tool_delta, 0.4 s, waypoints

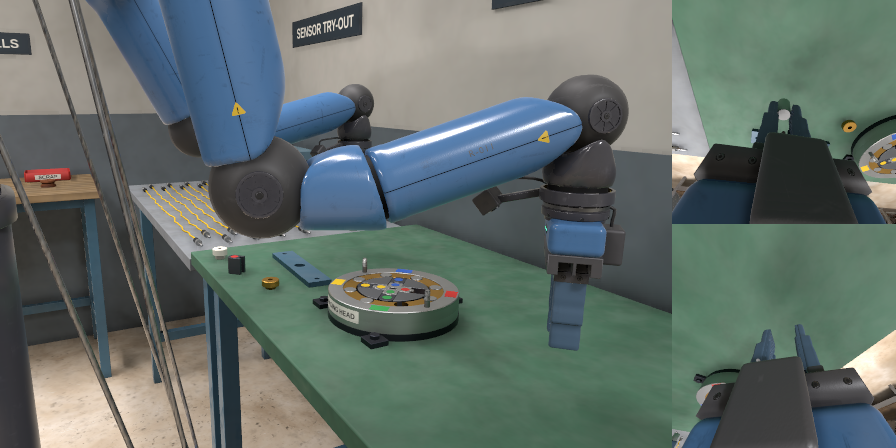R 241 241 548, 0 100 0, -31 0 -95, 31. L 37 239 1120, 0 100 1, 44 1 -90, 19. Base. Camera 1188, 0 23 97, 100 0 0

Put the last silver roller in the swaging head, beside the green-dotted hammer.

R500500500500500499500 L461620500499500501481 B500500500
